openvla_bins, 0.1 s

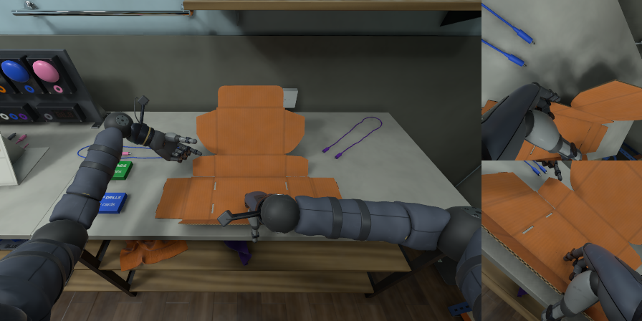R 30 171 604, -6 73 68, -17 -68 71, 65, tips 16 -7 124, 15 102 125, 6 44 74, -10 40 66, -21 39 60. L -146 -41 686, 98 19 -3, 3 -32 -95, 64, tips 15 7 125, 15 -100 125, 6 -44 74, -10 -40 66, -21 -39 60. Base. Head 10 45. Camera 564, 0 -71 -71

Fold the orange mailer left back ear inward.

128 128 128 128 128 128 132 128 128 128 128 128 128 128 128 128 128 128 128 128 128 128 126 131 130 139 127 134 139 128 122 128 128 135 128 128 128 128 128 128 128 128 128 128 128 128 128 128 128
